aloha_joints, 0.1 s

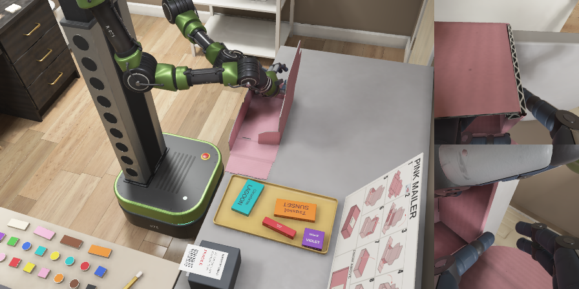R joints -18 6 87 18 -59 -83, 553 85 108, 21 91 -36, -44 42 79, 26, tips 0 -24 147, 12 19 147, -12 19 146. L joints -39 0 88 -58 -95 -40, 504 82 42, 60 12 -79, -2 99 14, 20, tips 0 19 146, 12 -18 146, -12 -18 146. Torso joints 694. Base. Camera 818 -1085 1096, -29 60 -75, 93 35 -9
[-0.681, -0.005, 1.532, -1.018, -1.664, -0.692, 0.16, 0.000, 0.019, 0.146, 0.012, -0.018, 0.146, -0.012, -0.018, 0.146, -0.322, 0.098, 1.517, 0.318, -1.025, -1.446, 0.21, 0.000, -0.024, 0.147, 0.012, 0.019, 0.147, -0.012, 0.019, 0.146, 0.694, 0.000, 0.000, 0.000]

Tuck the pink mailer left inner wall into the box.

[-0.682, -0.004, 1.532, -1.019, -1.666, -0.694, 0.16, 0.000, 0.020, 0.146, 0.012, -0.019, 0.146, -0.012, -0.018, 0.147, -0.261, 0.043, 1.667, 0.283, -1.180, -1.405, 0.46, 0.000, -0.053, 0.147, 0.012, 0.022, 0.147, -0.012, 0.022, 0.146, 0.693, 0.000, 0.000, 0.000]
